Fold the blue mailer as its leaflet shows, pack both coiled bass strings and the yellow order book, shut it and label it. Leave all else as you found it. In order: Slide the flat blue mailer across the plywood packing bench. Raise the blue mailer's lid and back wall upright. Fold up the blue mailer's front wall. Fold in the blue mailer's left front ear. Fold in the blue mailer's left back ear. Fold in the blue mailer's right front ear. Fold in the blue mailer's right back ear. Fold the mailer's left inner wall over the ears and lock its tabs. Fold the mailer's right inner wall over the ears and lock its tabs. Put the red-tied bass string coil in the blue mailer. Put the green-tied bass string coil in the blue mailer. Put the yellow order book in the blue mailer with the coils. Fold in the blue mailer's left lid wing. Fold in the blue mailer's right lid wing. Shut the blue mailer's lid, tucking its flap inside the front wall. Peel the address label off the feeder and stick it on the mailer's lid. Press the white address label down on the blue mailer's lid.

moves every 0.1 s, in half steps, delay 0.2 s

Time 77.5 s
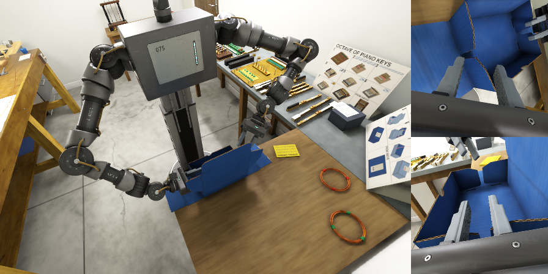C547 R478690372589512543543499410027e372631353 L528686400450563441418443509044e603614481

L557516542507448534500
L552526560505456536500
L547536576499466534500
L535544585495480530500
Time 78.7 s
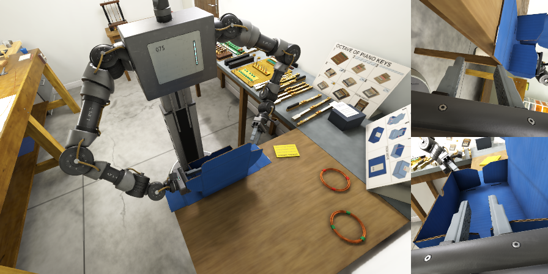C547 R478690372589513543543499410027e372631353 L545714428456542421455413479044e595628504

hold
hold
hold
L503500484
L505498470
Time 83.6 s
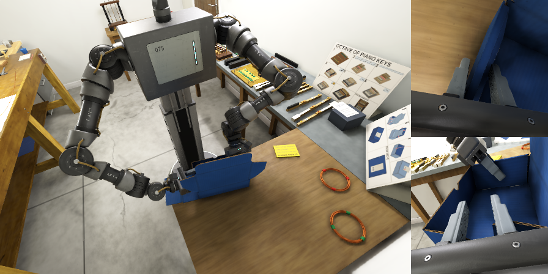C547 R478690372589512544544503410034e372632353 L523701377517584448406498465022e571614419

L497504476504514496500
L496502486
L498502494502498500500
hold
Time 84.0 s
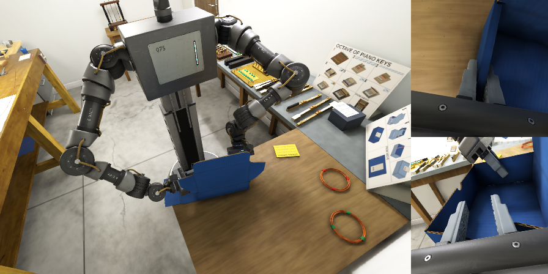C547 R478691371589512544544504410034e372632353 L523701373510584447402500481009e574611420

R498510502 L500502498
L500502498502496500508
L500508498
L500514498
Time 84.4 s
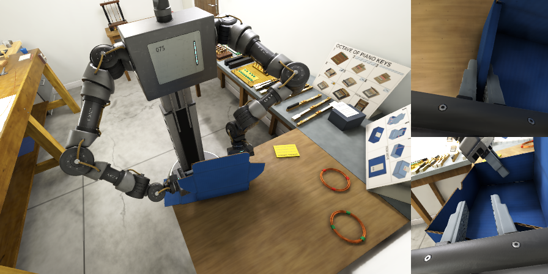C547 R478691371589512544544504410034e372632353 L523701373510584447402500481009e574611419

L498520498500498500508
L498524498500498500508
L500524500
L500522500
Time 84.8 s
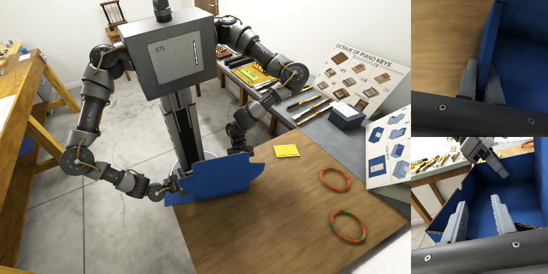C547 R478691371589512544544504410034e372632353 L523703373510584448402500480010e573613420

hold
hold
hold
R502502498500500500500 L502502498500500500500
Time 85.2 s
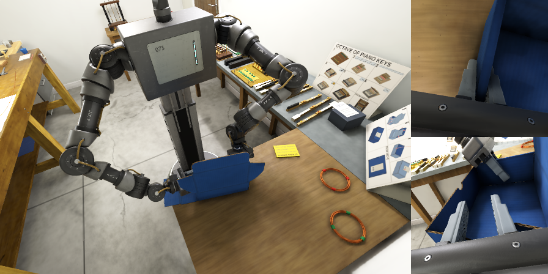C547 R478691371589512544544504410034e372632353 L523704373510586450402500480010e573613420

hold
hold
hold
hold
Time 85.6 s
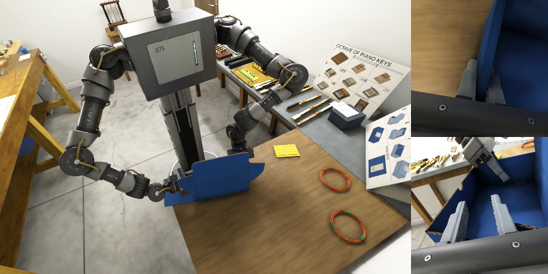C547 R478691371589512544544504410034e372632353 L523704373509586450402500481010e573613420

R500500500 L500500500500500500500
hold
hold
hold
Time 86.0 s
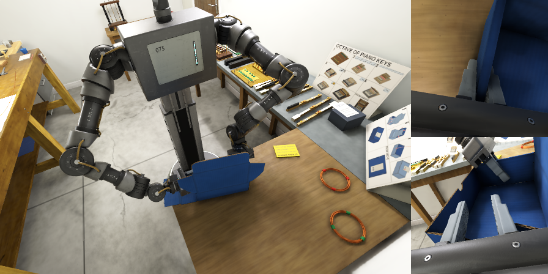C547 R478690371589512544544504410035e372632353 L523704373509586450402500481010e573612420

R500502500500500500509 L500500500500500500540
L500500500500500500540
R500502500 L500502500500500500540
L500502500500500500540
L500500500500500500540
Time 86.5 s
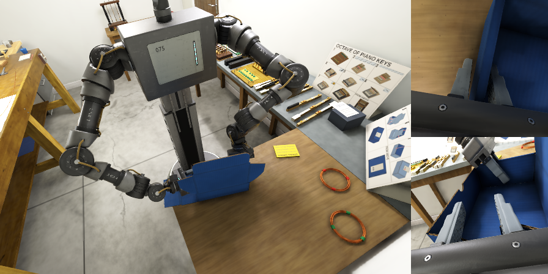C547 R478690371589512544544504410044e372632353 L523704373509586450402499481036e573612420

L500500500500500500540
L500500498500500500538
hold
L500500500
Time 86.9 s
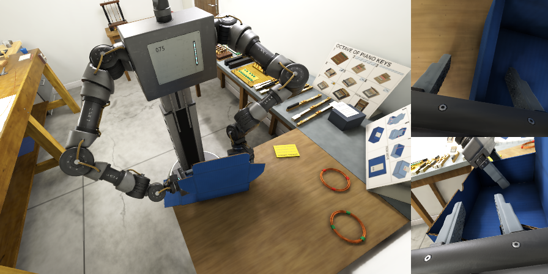C547 R478690371589512544544504410044e372632353 L523704373509586451402499481093e573612420

hold
hold
L500498500496498498500
L498494498494496498500
L490486498502498498500
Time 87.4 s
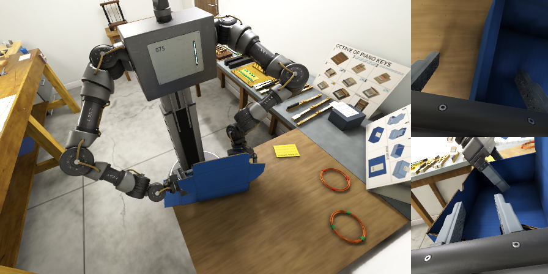C547 R478690371589512544544504410044e372632353 L523704373509586450402500481110e573613420

L482480493512500498500
L466488489524502497500
L455502484534504497500
L460512489530502497500
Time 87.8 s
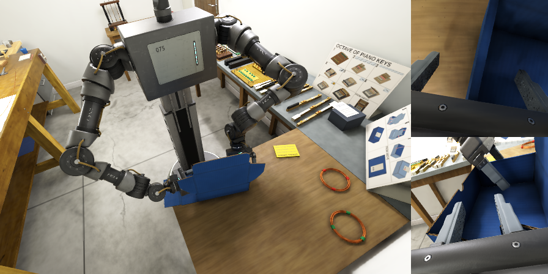C547 R478690371589512544544504410044e372632353 L521701372511588454402502480110e568611414

L474520493520500497500
L488526500510500498500
R500502500500502500500 L498528500
R494504496498516502500 L502526500
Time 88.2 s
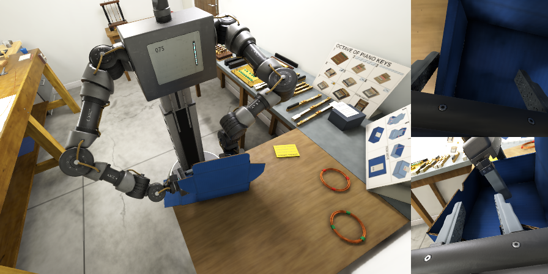C547 R478690371589512544544504410043e372632353 L514704370512595470402507482110e557611408

R486504492496530502500 L502524500
R480500489494536500500 L502524500
R476492487496536500500 L502524500
R465474485500528500500
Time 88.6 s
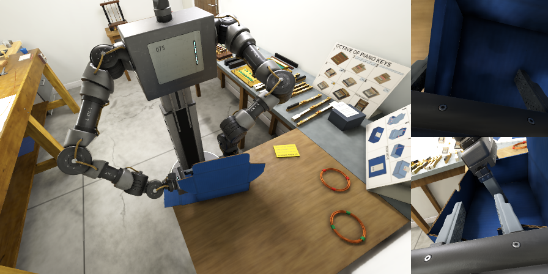C547 R477690370594514531531502405043e365633357 L513706370510595470402505483109e559613409

R453460484508518500500
R446468486524522503500
R450486488538532505500
R454498490546538508500
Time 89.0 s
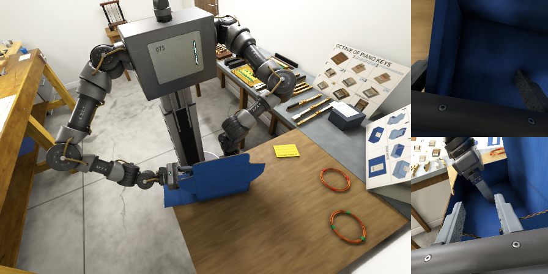C547 R469685368598514514514505401044e353629361 L513706370509595469402503483109e560613410

R458504493548540508500
R460508493550542510500
R460510493550542510500e469498525
R458508493550542508500
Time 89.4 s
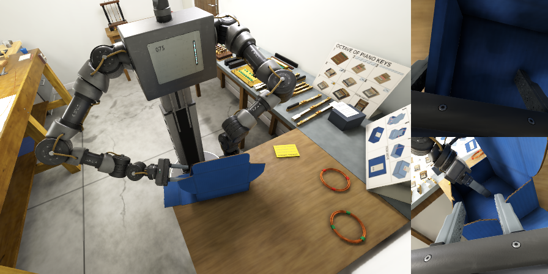C547 R459684367598519492486536408044e343629369 L513706370508595470402503483109e560613410

R458510493548542508500
R458510495548542508500
R456512496548540508500
R454514500548540508500
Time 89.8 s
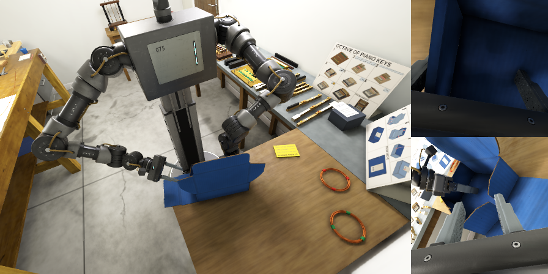C547 R450686366591531472458563434044e337628373 L513706370508595470402503483109e560613410

R450516504548540506500
R439526520544534500500
R431536538538526493500
R426544551524516487500e473498535
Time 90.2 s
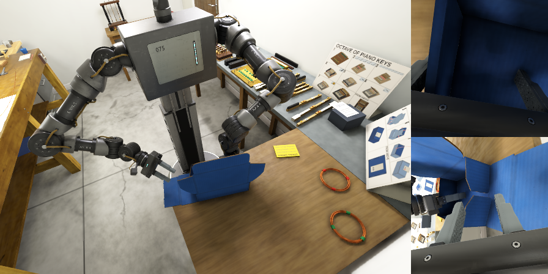C547 R440688367579547461442577474044e332626377 L513706370508595470402503483109e560613410

R430550558513506482500
R450558542503500484500
R471568525502500490500
R492574506
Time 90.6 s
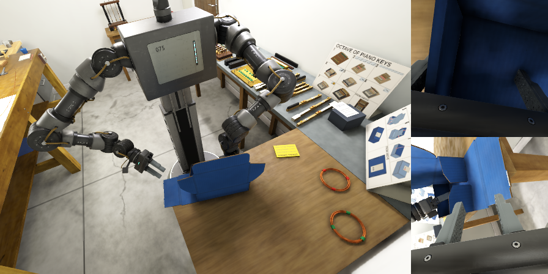C547 R425698378580545461448585491044e327628385 L513706370509595470402503483109e560613410

R500574496
R502566494500500500500
R502550496
R502526496
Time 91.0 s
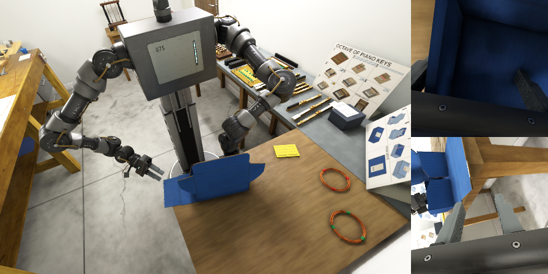C547 R423712380582542461451587492044e332637388 L513706370508595470402503483109e560613410

R502510496
hold
hold
hold
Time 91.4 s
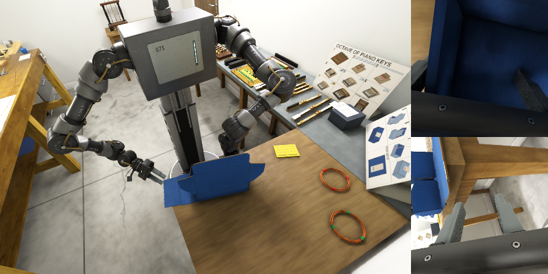C547 R424717380582542461451587492044e334639389 L513706370509595470402503483109e560613410

hold
hold
R500502494
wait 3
R505502484
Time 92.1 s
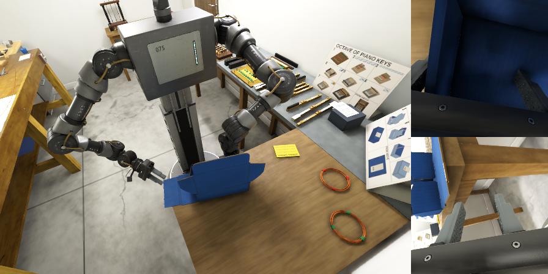C547 R424717379582542461451587492044e334639389 L513706370509595470402503483109e560613410

R509500472
R513500458e511496478
R514498456e509492474
R513478464500496500500
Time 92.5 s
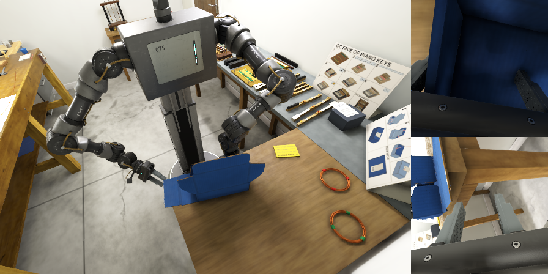C547 R425717375582542461451587492044e335638386 L513706370509595470402503483109e560613410

R513452478502494502500
R516430491506492502500
R524416495508488502500
R534412499510482504500
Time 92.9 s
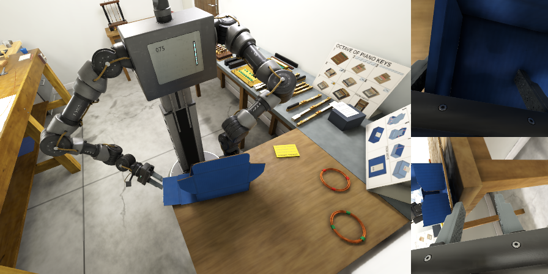C547 R428708370583544464450586491044e332631381 L513706370509595470402503483109e560613410

R546416502512478508500
R562426504514478510500
R564442504512480512500
R536472499508486510500
